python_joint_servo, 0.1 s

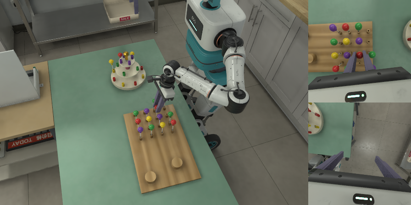R joints 111 79 -87 107 -78 112 -150, 370 -420 232, 0 0 -100, 0 -100 0, 128. L joints 84 70 -81 123 77 -86 57, 438 303 104, 26 2 -97, 7 -100 0, 25. Torso joints 321. Base. Camera 676 1048 1148, -18 -59 -79, -96 29 0
right.servo_j([1.945, 1.386, -1.515, 1.871, -1.369, 1.952, -2.615])
right.gripper.move(0.128)
left.servo_j([1.458, 1.215, -1.412, 2.145, 1.348, -1.496, 0.999])
left.gripper.move(0.025)
torso.move(0.321)
base.move(0.000, 0.000, 0.000)

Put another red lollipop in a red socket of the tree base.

right.servo_j([1.943, 1.387, -1.516, 1.872, -1.370, 1.950, -2.616])
left.servo_j([1.524, 1.211, -1.412, 2.138, 1.401, -1.538, 0.992])
left.gripper.move(0.019)
torso.move(0.322)
